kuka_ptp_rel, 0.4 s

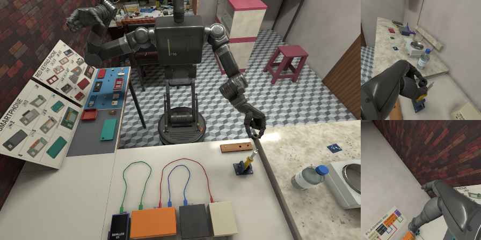R joints 46 71 34 143 56 -101 111, 309 -384 515, 94 32 -13, 34 -90 26, 96, tips 15 -12 123, 21 106 124, 4 106 125, -13 107 122, -28 104 102. L joints 57 22 -31 86 -10 -91 119, 685 287 210, 81 -9 -58, -10 -99 0, 10, tips 15 -29 124, 15 -65 126, 7 -44 68, -10 -41 61, -22 -40 55. Torso joints 306. Base. Camera 1042 -23 798, -61 1 -79, 4 100 -2

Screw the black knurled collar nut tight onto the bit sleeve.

L: PTP_REL {A1 0.77, A2 -0.37, A3 0.16, A4 -2.15, A5 0.02, A6 1.40, A7 -0.21}
L: GRIP(0.0)
L: SET_thumb({thumb_x 1.0, thumb_y -0.4, thumb_z 0.2})
